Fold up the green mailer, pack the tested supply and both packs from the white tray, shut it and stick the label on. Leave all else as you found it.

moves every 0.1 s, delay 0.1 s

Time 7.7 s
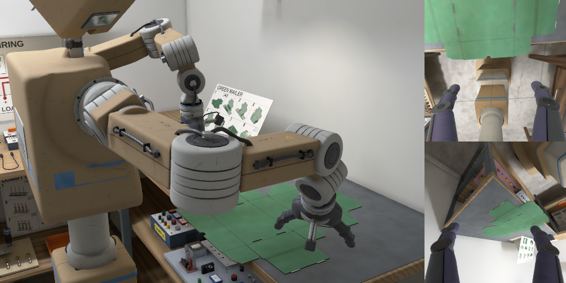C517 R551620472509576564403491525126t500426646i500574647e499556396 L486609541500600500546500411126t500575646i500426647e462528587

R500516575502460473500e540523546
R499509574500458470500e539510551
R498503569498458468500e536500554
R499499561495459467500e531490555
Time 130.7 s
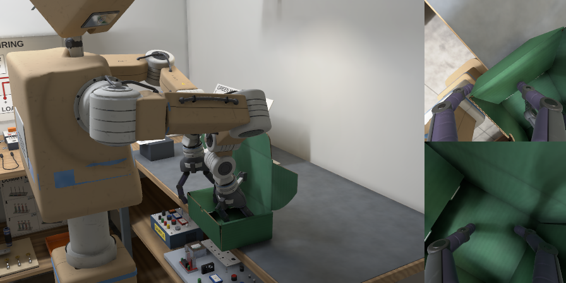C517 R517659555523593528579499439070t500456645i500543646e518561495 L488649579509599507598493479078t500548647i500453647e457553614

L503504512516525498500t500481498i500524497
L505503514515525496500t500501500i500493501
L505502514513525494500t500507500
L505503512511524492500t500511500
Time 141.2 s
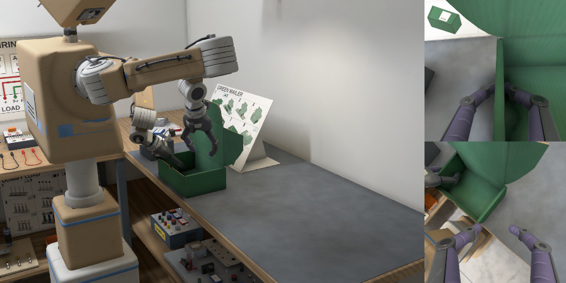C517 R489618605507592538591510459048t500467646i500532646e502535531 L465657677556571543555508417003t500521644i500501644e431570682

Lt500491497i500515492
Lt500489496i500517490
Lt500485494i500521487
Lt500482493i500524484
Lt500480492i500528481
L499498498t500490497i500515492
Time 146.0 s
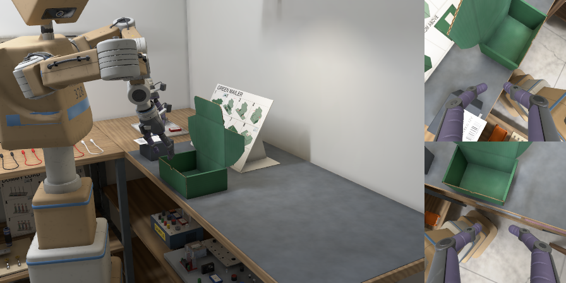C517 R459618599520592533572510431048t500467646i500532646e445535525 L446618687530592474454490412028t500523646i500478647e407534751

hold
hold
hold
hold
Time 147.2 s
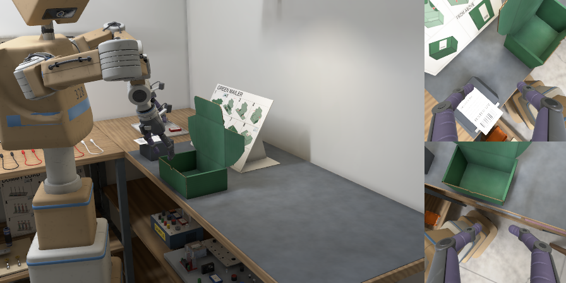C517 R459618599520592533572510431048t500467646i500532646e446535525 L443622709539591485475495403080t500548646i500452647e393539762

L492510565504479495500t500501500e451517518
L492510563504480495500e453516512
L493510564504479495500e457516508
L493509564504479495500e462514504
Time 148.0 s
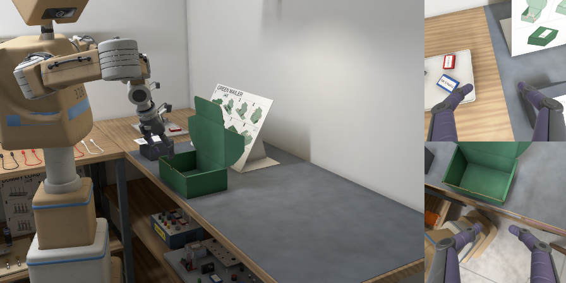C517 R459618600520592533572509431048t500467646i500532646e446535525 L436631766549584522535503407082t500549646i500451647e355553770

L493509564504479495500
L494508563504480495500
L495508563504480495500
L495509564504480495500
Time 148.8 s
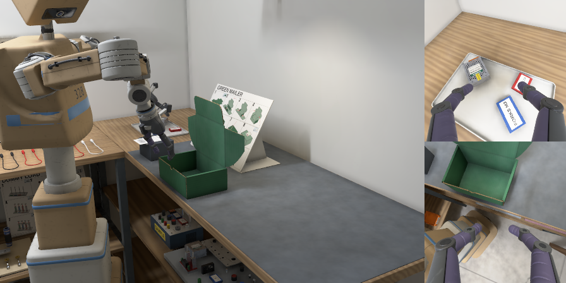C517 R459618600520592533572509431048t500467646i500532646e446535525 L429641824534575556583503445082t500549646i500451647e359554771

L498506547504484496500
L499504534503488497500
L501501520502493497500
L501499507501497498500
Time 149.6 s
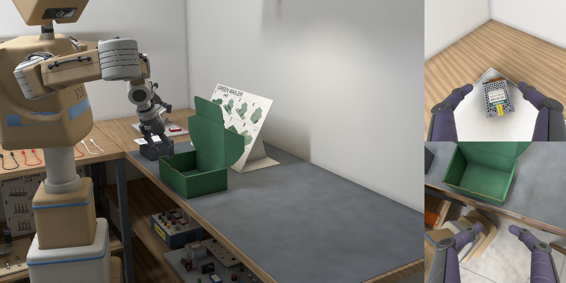C517 R459618600520592533572509431048t500467646i500532646e446535525 L427644845525571566594500465082t500549646i500451647e376560768

hold
L500497498
hold
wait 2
L499502497500499500500
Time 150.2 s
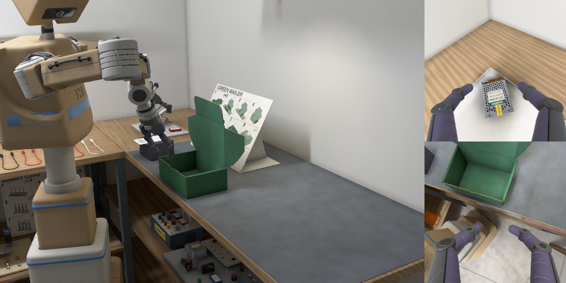C517 R459618600520592533572509431048t500467646i500532646e446535525 L428644845525571566594500465082t500549646i500451647e376560768

L500508496
L500515496
L500520496
L499519497
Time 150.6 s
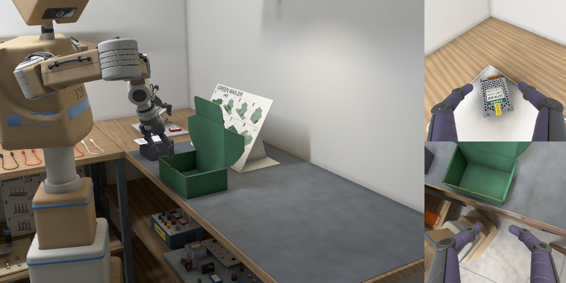C517 R459618600520592533572509431048t500467646i500532646e446535525 L428648844524571566594500466082t500549646i500451647e379562767

L499516498
L499510498
L499505498
hold
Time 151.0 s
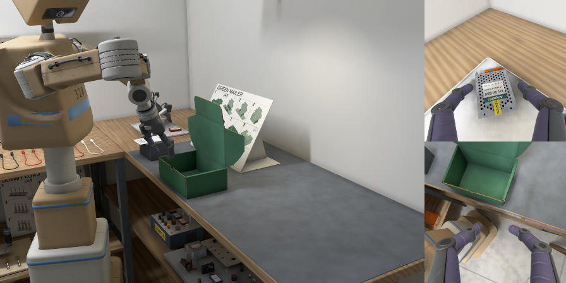C517 R459618600520592533572509431048t500467646i500532646e446535525 L428656844524571566594500466082t500549646i500451647e383569765

hold
hold
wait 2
L498497498
hold
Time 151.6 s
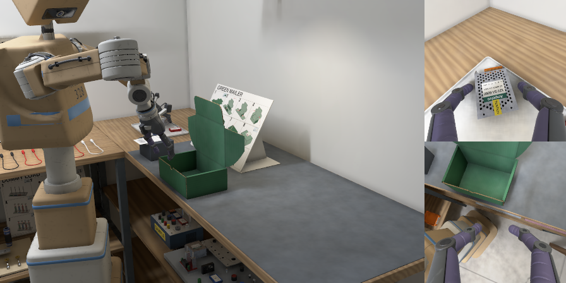C517 R459618600520592533572509431048t500467646i500532646e446535525 L428657844524571566594500466082t500549646i500451647e383570764

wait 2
Lt500488500i500512500
hold
Li500512500
Li500505500
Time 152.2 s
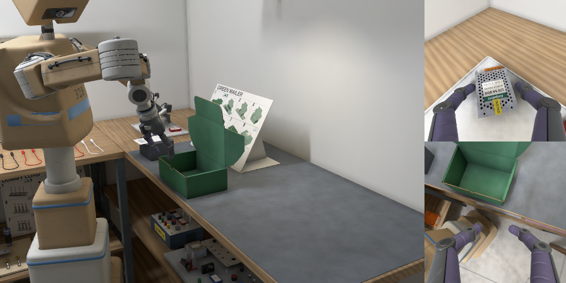C517 R459618600520592533572509431048t500467646i500532646e446535525 L428657844524571566594500466066t500541646i500459647e383569765

Lt500496500i500499500
Lt500499500i500501500
Lt500489498i500517497
Lt500478494i500534490
Lt500470490i500544483
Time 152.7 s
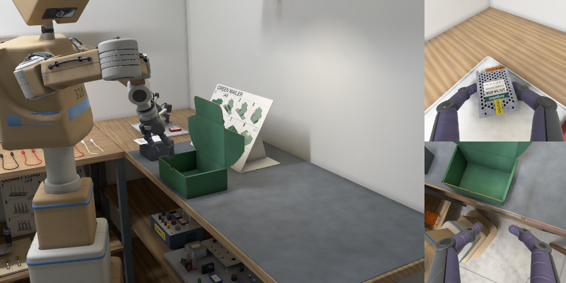C517 R459618600520592533572509431048t500467646i500532646e446535525 L428657844524571566594500466055t500536646i500464647e383569764

Li500542484
L499497499
Lt500474492i500540486
Lt500475493i500538487
Lt500476493i500537488
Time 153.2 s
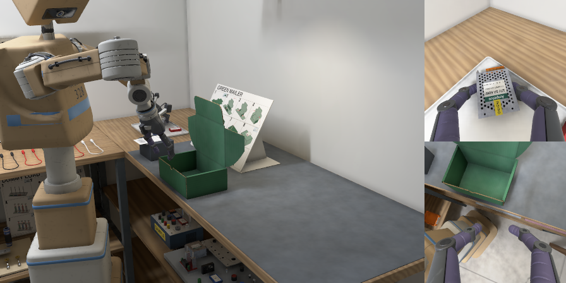C517 R459618600520592533572509431048t500467646i500532646e446535525 L428657844524571566594500466053t500534645i500465646e383570764

Lt500477494i500536489
Li500535489
L499494498
L499490498
L499482498
L499472499
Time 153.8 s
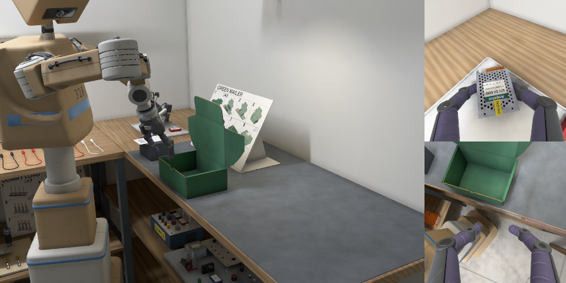C517 R459618600520592533572509431048t500467646i500532646e446535525 L428656844524571566594500466053t500534645i500464646e382568765

L499466495500501500500
L500465487499503501500
L502469475498507502500
L504477461497512504500
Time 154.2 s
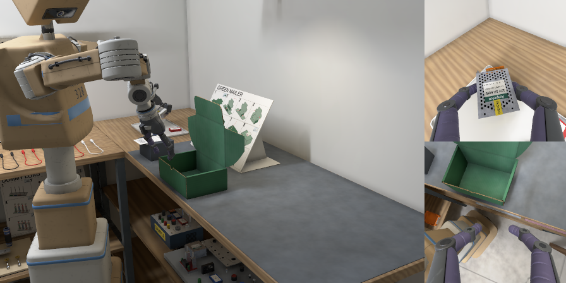C517 R459618600520592533572509431048t500467646i500532646e446535525 L428641840526571565593500463053t500534646i500464646e370556770

L505485449496516505500
L507490441496519505500
L507493437496521506500
L508494435495521506500
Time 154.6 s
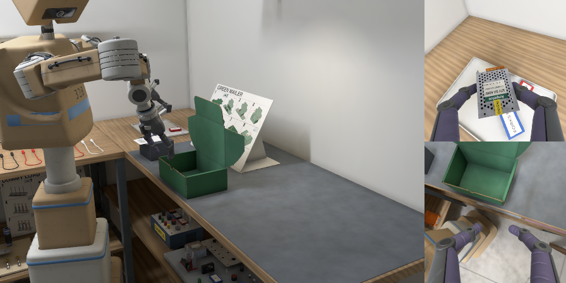C517 R459618600520592533572509431048t500467646i500532646e446535525 L431636821534576556583504444053t500534646i500464646e360553771

L508495435494521506500
L508495435495521506500
L508495435495521506500
L508495434494521506500
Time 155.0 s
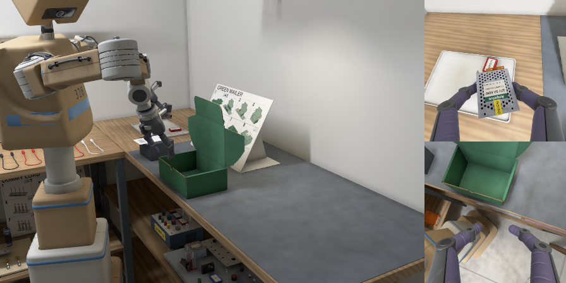C517 R459618600520592533572509431048t500467646i500532646e446535525 L435635793542582538561506421053t500534646i500464646e355553770

L508495434495520506500
L507495434496517505500
L506495435496512505500
L506495433497508504500e548490494
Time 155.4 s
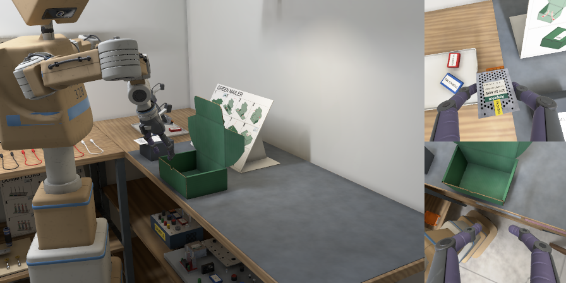C517 R459618600520592533572509431048t500467646i500532646e446535525 L439633765544587521536504407053t500534646i500464646e362552771

L506495431498504503500
L505495434498501502500
L504496433498500502500
L503495433499500502500e578480453
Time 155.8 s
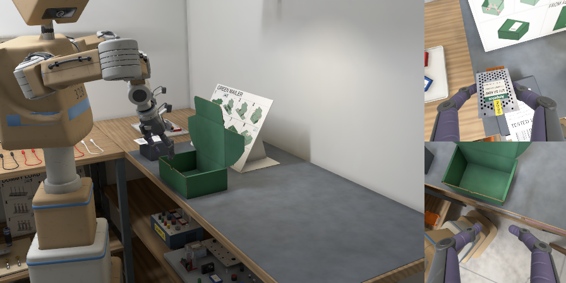C517 R459618599520592533572509431048t500467646i500532646e446535525 L443632736542590515529502404053t500534646i500464646e385548766

L504495433499499502500e576469437
L504494434e565470426
L506495435500500501500e550476425
L510496438500503500500e533486434
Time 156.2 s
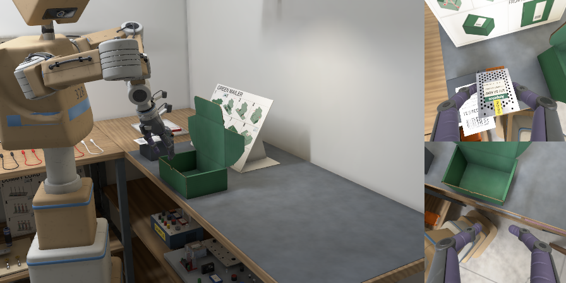C517 R459618599520592533572509431048t500467646i500532646e446535526 L446630707540591514529502404053t500534646i500464646e418537741

L516497441499508497500e521494445
L524498446499512495500e513500459
L532499448499516493500e509507471
L538500450499519491500e507513479
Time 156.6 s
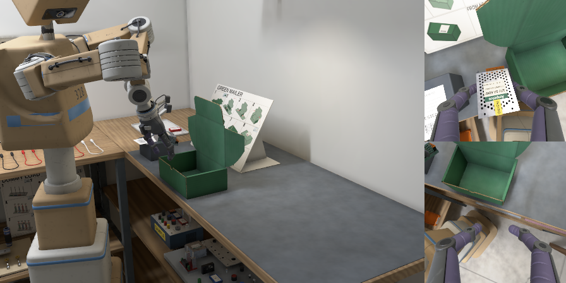C517 R459618599520592533572510431048t500467646i500532646e446535526 L456630679545589509517501401053t500534646i500464646e430535712

L537501455499520490500e505514487
L535504459499519490500
L528511467499515492500
L519519478499510494500
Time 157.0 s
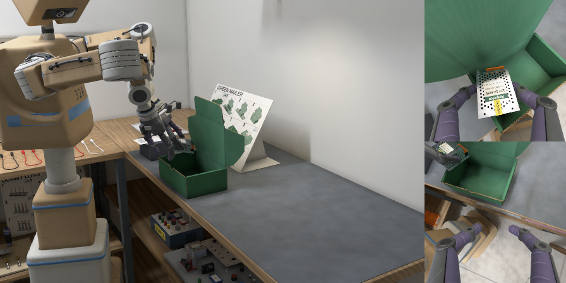C517 R459618599520592533572510431048t500467646i500532646e446535525 L473632659557582495490501401053t500534646i500464646e432541705

L510526489499506496500
L504533497499503498500
L500533501
L499531503
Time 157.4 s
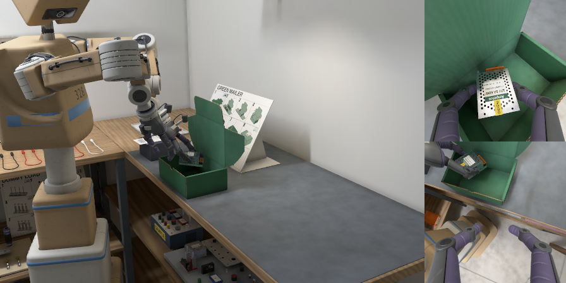C517 R459618599520592533572510431048t500467646i500532646e446535526 L477643654559580490482501402053t500534645i500464646e433550703

L499525503e498526506
L499517503e497522506
L498511503
L498506502
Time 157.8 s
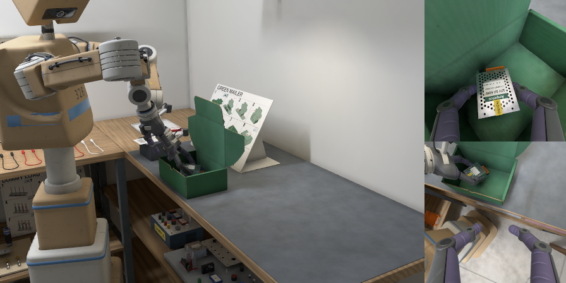C517 R459618599520592533572510431048t500467646i500532646e446535525 L477654654559580490482501402053t500534645i500464646e432560704

hold
hold
hold
L499499501
Lt500483496i500527493
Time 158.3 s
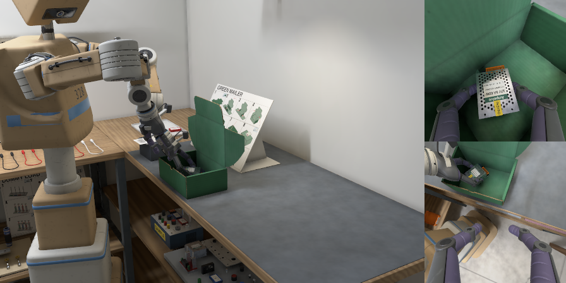C517 R459618599520592533572510431048t500467646i500532646e446535525 L477656654559580490482500402053t500534645i500464646e432561704

Lt500494499i500509499
Lt500501500i500499500
Lt500503500i500497500
Lt500505500i500496500
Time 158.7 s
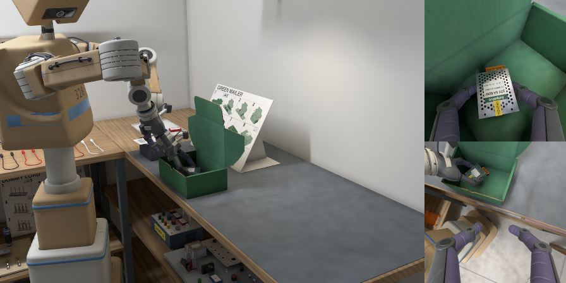C517 R459618599520592533572510431048t500467646i500532646e446535525 L477656654559580490482500402056t500535646i500463647e432562704

Lt500507500i500495500
hold
Lt500503500i500498500
hold
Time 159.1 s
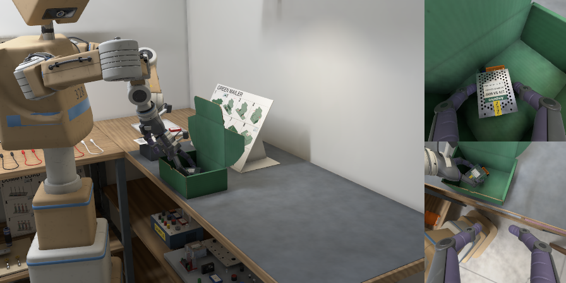C517 R459618599520592533572510431048t500467646i500532646e446535525 L477656654559580490482500402067t500542646i500458647e432561704

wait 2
L498493501
L498486501
L499476501
L499466501
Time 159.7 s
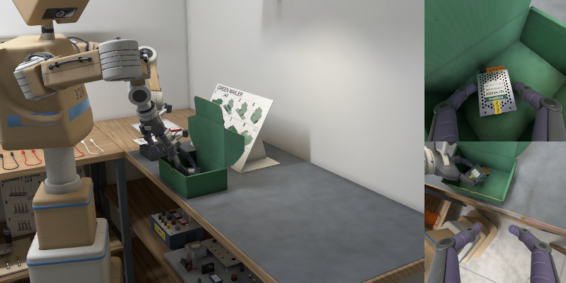C517 R459618599520592533572510431048t500467646i500532646e446535525 L477653654559580489482500402068t500543646i500458647e432560704

L495461506500499501500
L489462512500498503500
L480470523500495506500
L471477534501493509500
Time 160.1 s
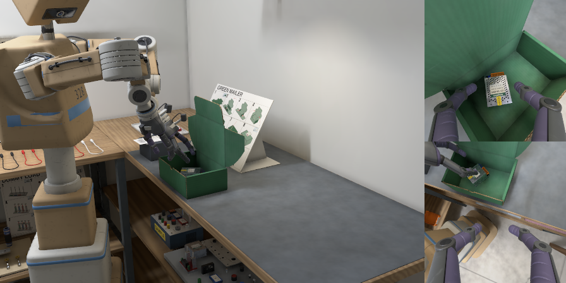C517 R459618599520592533572510431048t500467646i500532646e446535525 L475638657558581490483500401068t500543646i500458647e432549709

L464485543501492511500
L461490548501491512500
L461492552501490512500
L464494555501489510500e481486539
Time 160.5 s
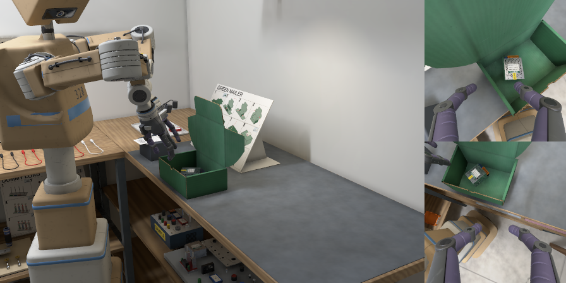C517 R459618599520592533572510431048t500467646i500532646e446535525 L460631673547588496494498400068t500543646i500458647e429540722

L474497557501489506500
L484499560501490502500
L492502564502490498500
L498503564502490495500
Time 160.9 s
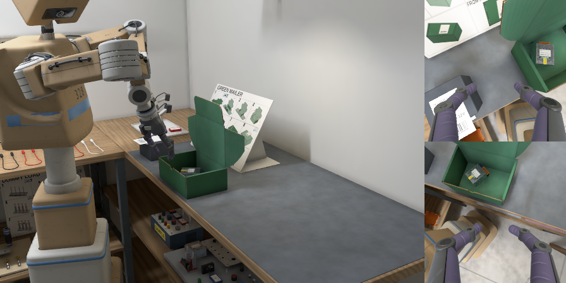C517 R459618599520592534572510431048t500467646i500532646e446535525 L449630698539592503510498401068t500543646i500458647e417537742

L501504566502490494500
L502504565502490493500e446514540
L502504564501490493500e444518534
L503503564501490494500e444520526
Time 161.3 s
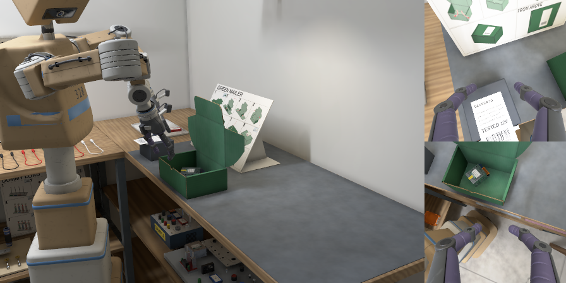C517 R459618599520592533572510431048t500467646i500532646e446535525 L449632727546588511524499403068t500543646i500458647e395543761

L501505565502490495500
L500506565501490497500
L500507564501490499500
L500507563500490500500
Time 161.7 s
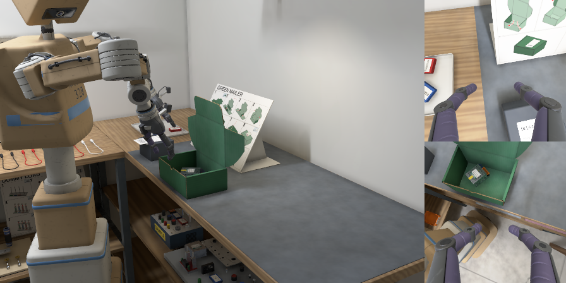C517 R459618600520592533572509431048t500467646i500532646e446535525 L449635756549585519539499408068t500543646i500458647e374550769

L499508563500490501500
L499508562500491501500
L499508564500490500500
L499507562501490500500e516501498
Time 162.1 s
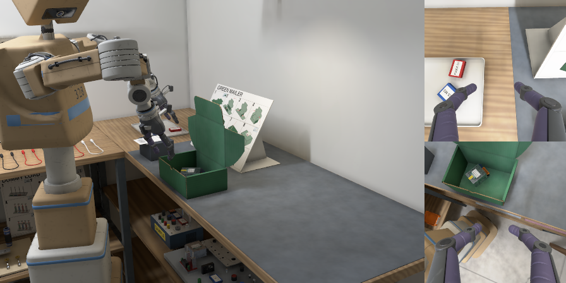C517 R459618600520592533572509431048t500467646i500532646e446535525 L449639784544586526552499415068t500543646i500458647e369552770

L500506555501492501500
L501504548501493501500
L500504533500494500500
L500502519500496500500
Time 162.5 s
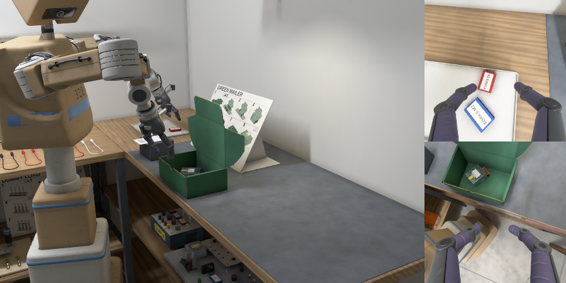C517 R459618600520592533572509431048t500467646i500532646e446535525 L448643810539587531562500422068t500543646i500458647e376553769

L500499507
L500498500
hold
hold
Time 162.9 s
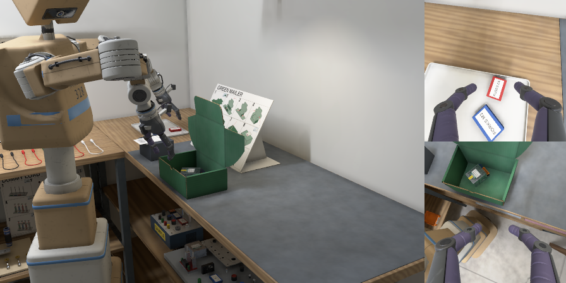C517 R459618600520592533572509431048t500467646i500532646e446535525 L448644816538587532565500424068t500543646i500458647e379554768

hold
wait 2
L499499499
hold
hold
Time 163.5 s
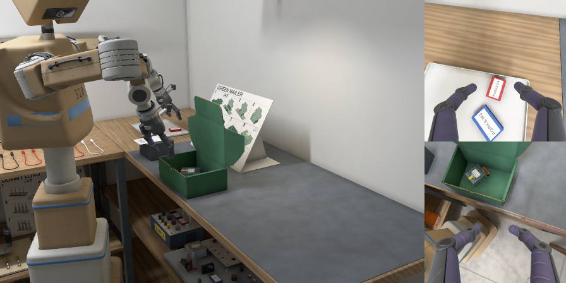C517 R459618600520592533572509431048t500467646i500532646e446535525 L448644816538587532565500424068t500543646i500458647e380554768

hold
L500503497
L500509497
L500517497
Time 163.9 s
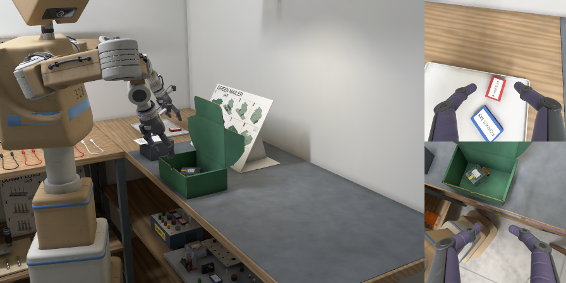C517 R459618600520592533572509431048t500467646i500532646e446535525 L448646815538587532565500424068t500543646i500458647e380555768

L499523497
L499523498
L499518498
L499511498
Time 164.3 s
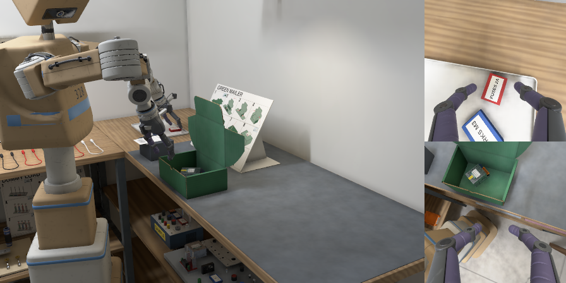C517 R459618600520592533572509431048t500467646i500532646e446535525 L448657815538587532565500424068t500543646i500458647e385562766

L499506499
hold
hold
hold
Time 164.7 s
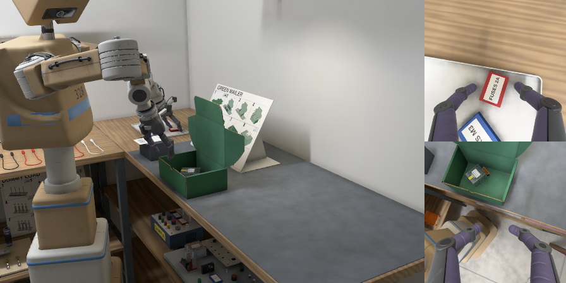C517 R459618600520592533572509431048t500467646i500532646e446535525 L448659815538587532565500424068t500543646i500458647e386563765

hold
hold
hold
L499497499
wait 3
Lt500488500i500512500
hold
Lt500488500i500512500
Lt500498500i500504499
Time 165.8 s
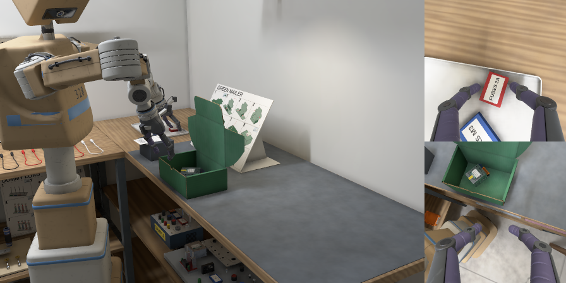C517 R459618600520592533572509431048t500467646i500532646e446535525 L448659815538587532565500424049t500533646i500467647e386563765

Lt500488498i500518496
Lt500497500i500505499
Lt500486497i500519495
Lt500477492i500532487
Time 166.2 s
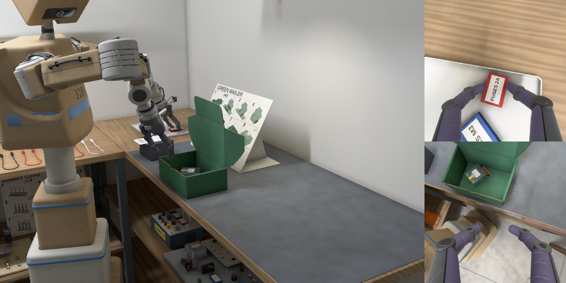C517 R459618600520592533572509431048t500467646i500532646e446535525 L448659815538587532565500424039t500529646i500473646e386563765

Lt500472489i500538482
Lt500475490i500535484
Lt500476491i500533486
Lt500480494i500528490
Lt500484495i500522493
Lt500489497i500516496
Lt500491498i500513497
hold
